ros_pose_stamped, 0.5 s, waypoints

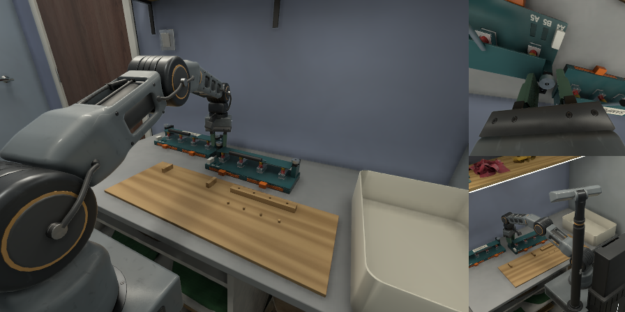R 674 121 87, 0 0 -100, -41 91 0, 33. Base. Camera 11 -287 377, 81 42 -41, 46 -89 1
pose: {position: {x: 0.6741, y: 0.1209, z: 0.0868}, orientation: {x: -0.207, y: 0.978, z: 0.001, w: 0.000}}
gripper: {position: 0.0333}
base: {forward: 0.0000, left: 0.0000, turn_left: 0.000}

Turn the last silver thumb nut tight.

pose: {position: {x: 0.6733, y: 0.1208, z: 0.0863}, orientation: {x: -0.444, y: 0.896, z: 0.000, w: 0.000}}
gripper: {position: 0.0327}
